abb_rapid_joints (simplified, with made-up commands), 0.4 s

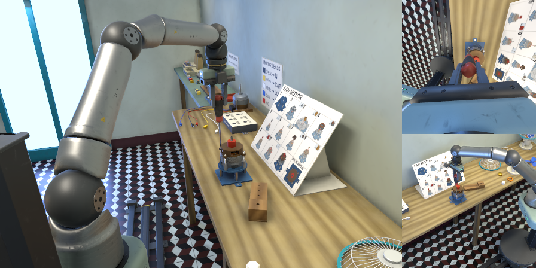R joints -3 40 -35 66 22 80 118, 632 -174 278, 0 0 -100, 54 -84 0, 31. Torso joints 508. Base. Camera -439 -409 610, 89 25 -38, 25 -97 -7
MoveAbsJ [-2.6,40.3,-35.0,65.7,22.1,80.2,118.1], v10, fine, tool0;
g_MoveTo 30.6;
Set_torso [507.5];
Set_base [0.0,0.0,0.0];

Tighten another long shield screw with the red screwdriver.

MoveAbsJ [-4.9,41.2,-39.8,65.6,25.4,81.2,141.4], v50, fine, tool0;
g_MoveTo 21.6;
